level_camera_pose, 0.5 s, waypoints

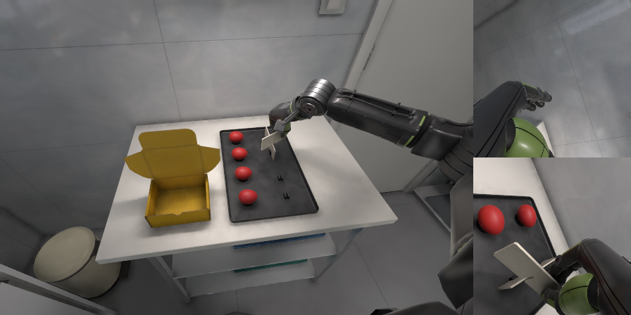R 146 446 537, 20 97 16, -61 0 79, 0, tips 15 40 124, 23 54 125, 6 54 125, -10 42 56, -22 41 51. L -510 174 58, 50 -11 86, 80 -31 -51, 96, tips 15 12 123, 21 -106 124, 4 -106 125, -13 -107 122, -28 -104 102. Base. Head -13 46. Camera 1376, 0 72 69, 100 0 0
R537611384520597516439500579000t500500500i500500500m500500500r500500500l500500500 L373543264550489586580469449096t500500500i500500500m500500500r500500500l500500500 B500500500 E500500

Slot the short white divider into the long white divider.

R537616398526596504488499599000t501509497i499496499m499495498 L373543264550488586580469449096
